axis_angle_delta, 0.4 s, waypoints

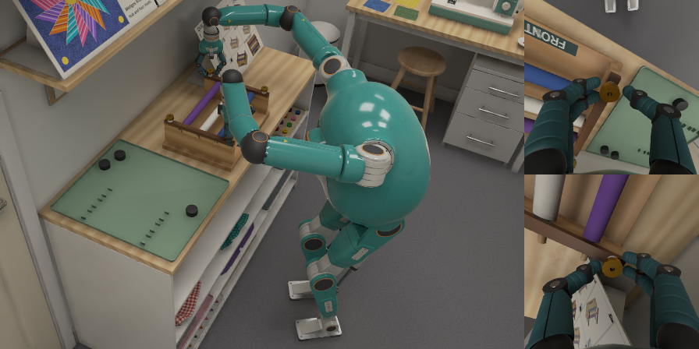R 489 -494 142, 0 0 -100, 100 3 0, 30, tips 0 -24 146, 12 23 147, -12 23 146. L 439 -102 142, -1 0 -100, 10 100 0, 31, tips 0 24 145, 12 -23 147, -12 -23 147. Base. Camera 578 1351 1403, -13 -70 -70, -99 10 8

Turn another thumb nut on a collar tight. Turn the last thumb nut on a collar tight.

right position: 0.0 0.0 0.1; rotation: 0.00 0.01 -1.00 3.4; gripper: 1.9; thumb: 0.0 0.7 0.0; index: 0.0 -0.6 0.0; middle: 0.0 -0.5 0.0
left position: 0.0 0.0 0.1; rotation: 0.00 0.00 -1.00 3.6; gripper: 1.9; thumb: 0.0 -0.6 0.0; index: 0.0 0.7 0.0; middle: 0.0 0.6 0.0
base: 0.0 0.0 0.0
